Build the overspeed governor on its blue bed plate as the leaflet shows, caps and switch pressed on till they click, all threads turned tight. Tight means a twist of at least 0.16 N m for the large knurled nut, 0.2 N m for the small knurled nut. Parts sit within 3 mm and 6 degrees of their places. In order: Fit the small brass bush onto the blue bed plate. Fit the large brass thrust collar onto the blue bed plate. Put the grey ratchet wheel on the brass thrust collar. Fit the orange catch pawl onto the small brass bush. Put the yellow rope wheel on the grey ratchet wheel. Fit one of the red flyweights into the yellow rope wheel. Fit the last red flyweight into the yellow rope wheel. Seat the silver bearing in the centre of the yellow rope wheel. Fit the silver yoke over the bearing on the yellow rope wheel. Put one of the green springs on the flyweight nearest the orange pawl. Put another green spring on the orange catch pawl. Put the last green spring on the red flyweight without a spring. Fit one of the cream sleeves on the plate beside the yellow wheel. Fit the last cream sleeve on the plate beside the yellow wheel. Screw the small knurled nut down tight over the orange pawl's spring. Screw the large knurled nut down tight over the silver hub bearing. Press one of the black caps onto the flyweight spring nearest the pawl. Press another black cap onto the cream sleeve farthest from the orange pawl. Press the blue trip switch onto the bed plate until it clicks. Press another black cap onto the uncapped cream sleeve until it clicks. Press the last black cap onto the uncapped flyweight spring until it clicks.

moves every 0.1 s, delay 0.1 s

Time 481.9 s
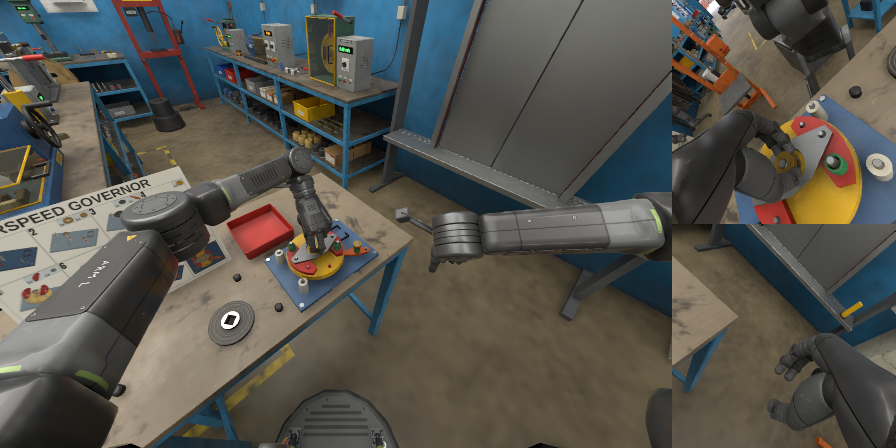C546 R563617331500600500565500576031t515524624i524570626m506570625r490540566l478539560e617542288 L482623349500600499451501587020t520469623i525436625m506430626r490457556l478458551e431567311 E500545

L503498501t501500500i500499500m501500500
L503498500t500501500i500499500m501499500
L503499499t499502500i500498500m500499500
Lt498502500i499498500m500498500
Lt498503500i499498500m500498500
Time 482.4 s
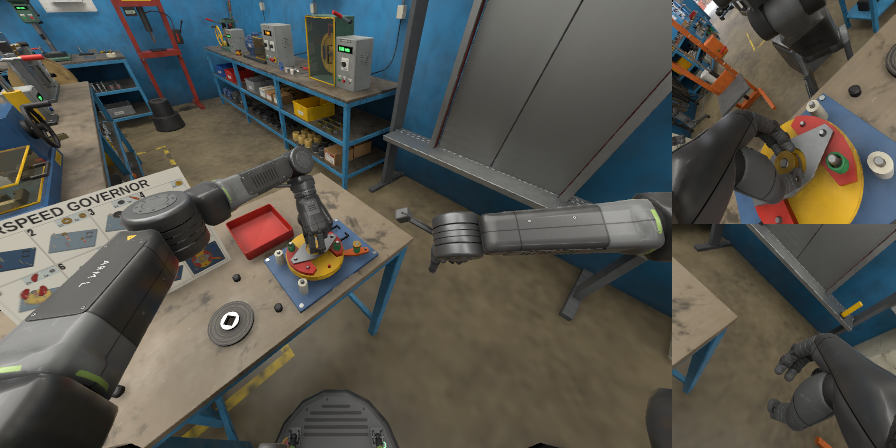C546 R563617330500600500565500576031t515524624i524570626m506570625r490540566l479539560e616542288 L483623349500600500452500588026t523471623i525433625m506428626r490457556l478458551e431567310 E500545

L502498499t495508501i499494500m500496500r500502504l501502502
Lt493509501i499493500m500498500r500501504l500501503
Lt493507501i499495500m500500499r500502504l500502506
Lt497502500i500499500r500501505
Li500501500l500500502
